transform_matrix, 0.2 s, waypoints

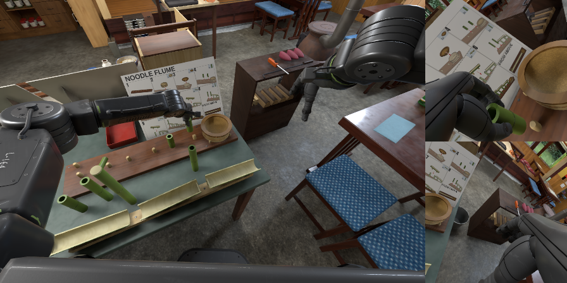R 468 -208 350, 0 0 -100, 100 0 0, 81, tips 13 -10 103, 18 89 104, 3 90 105, -11 90 102, -24 88 86. L 625 116 115, 1 -2 -100, -100 7 -1, 19, tips 13 -20 104, 18 -52 106, 3 -52 105, -10 -46 102, -24 -61 92. Base. Camera 129 1 629, 60 2 -80, 3 -100 0
right matrix: 0.001 1.000 -0.002 0.468 1.000 -0.001 0.000 -0.208 0.000 -0.002 -1.000 0.350; gripper: 0.081; thumb: 0.013 -0.010 0.103; index: 0.018 0.089 0.104; middle: 0.003 0.090 0.105; ring: -0.011 0.090 0.102; little: -0.024 0.088 0.086
left matrix: -0.067 -0.998 0.006 0.625 -0.998 0.067 -0.021 0.116 0.021 -0.008 -1.000 0.115; gripper: 0.019; thumb: 0.013 -0.020 0.104; index: 0.018 -0.052 0.106; middle: 0.003 -0.052 0.105; ring: -0.010 -0.046 0.102; little: -0.024 -0.061 0.092
base: 0.000 0.000 0.000

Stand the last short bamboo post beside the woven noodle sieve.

left matrix: -0.089 -0.996 0.009 0.627 -0.996 0.089 -0.028 0.099 0.027 -0.011 -1.000 0.087; gripper: 0.004; thumb: 0.013 -0.034 0.100; index: 0.017 -0.045 0.103; middle: 0.004 -0.043 0.102; little: -0.023 -0.061 0.092
